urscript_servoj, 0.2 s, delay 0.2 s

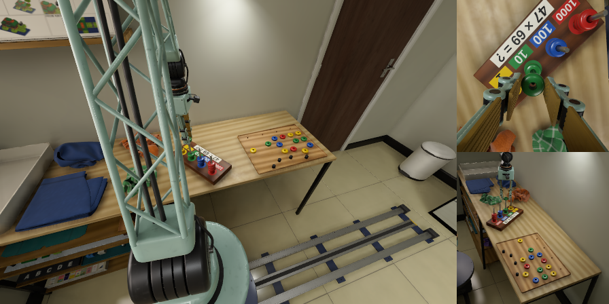R joints 98 22 126 0 32 102, -51 -568 191, 0 0 -100, 34 94 0, 39. Torso joints 54. Base. Head -108 44. Camera -45 132 727, -22 -69 -69, -95 31 0
servoj([1.7135, 0.3902, 2.1978, 0.0028, 0.5540, 1.7763])
rq_move(198)
set_torso([0.054])
set_base([0.000, 0.000, 0.0000])
set_head([-1.8825, 0.7669])

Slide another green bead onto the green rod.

servoj([1.7126, 0.4491, 2.2254, 0.0013, 0.4680, 1.7786])
rq_move(212)
